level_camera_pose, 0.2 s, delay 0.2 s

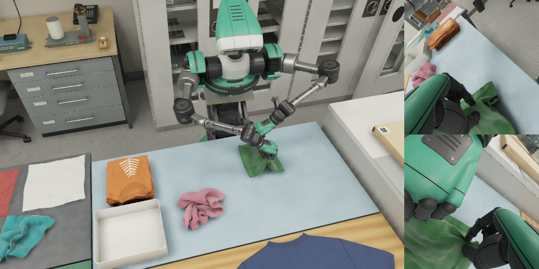R 294 1183 1014, 3 100 1, 99 -4 16, 0, tips 18 39 123, 21 58 125, 7 45 63, -10 43 56, -22 42 51. L 271 1186 1136, -2 100 -1, 98 3 21, 0, tips 15 -38 122, 17 -59 124, 7 -45 63, -10 -43 56, -22 -42 51. Base. Camera 2077, 0 71 70, 100 1 0
R574796504503600501599496516000t500500500i500500500m500500500r500500500l500500500 L568796534498600499598503521000t500500500i500500500m500500500r500500500l500500500 B500500500

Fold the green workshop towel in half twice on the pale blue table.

R574789504503600501599497517000t499519492i499480491m500500501r499499501 L568789534498600499598503521000t502484493i502517493
